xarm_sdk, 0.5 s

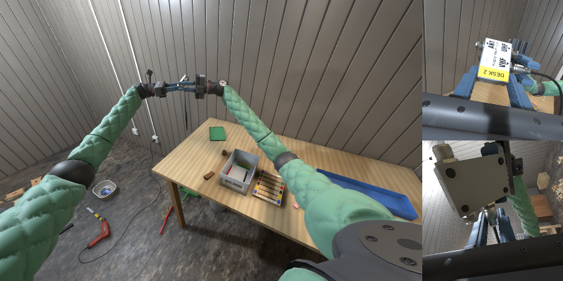R 918 -182 451, 24 97 9, 2 9 -100, 18. L 978 -182 434, -24 -97 9, -97 24 0, 50. Camera 151 -37 687, 74 -30 -60, -37 -93 0
right.set_servo_cartesian([918.2, -181.9, 451.3, -85.0, -0.1, -13.8])
right.set_gripper_position(139)
left.set_servo_cartesian([977.9, -182.3, 433.9, 2.9, -84.9, 73.2])
left.set_gripper_position(383)

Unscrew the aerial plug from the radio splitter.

right.set_servo_cartesian([918.3, -178.5, 446.3, -107.8, 0.1, -13.7])
right.set_gripper_position(0)
left.set_servo_cartesian([978.5, -175.7, 444.0, 179.0, -72.5, -102.8])
left.set_gripper_position(306)
